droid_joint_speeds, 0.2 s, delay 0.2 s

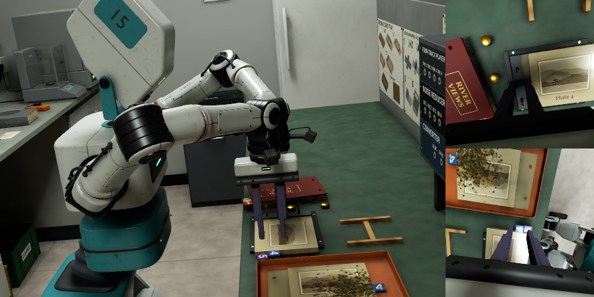R joints 137 42 -125 109 -59 80 143, 414 -208 70, 0 0 -100, -100 -1 0, 34. L joints 120 7 -114 88 -58 75 70, 438 -7 25, 0 0 -100, 1 -100 0, 23. Torso joints 240. Camera 443 -1336 608, -10 95 -29, 99 7 -11

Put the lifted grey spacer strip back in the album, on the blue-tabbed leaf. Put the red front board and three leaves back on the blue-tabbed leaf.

[0.00, 0.00, 0.00, 0.00, 0.00, 0.00, 0.00, 0.73, 0.04, 0.01, 0.03, -0.02, 0.03, 0.05, -0.02, 0.70, 0.000]
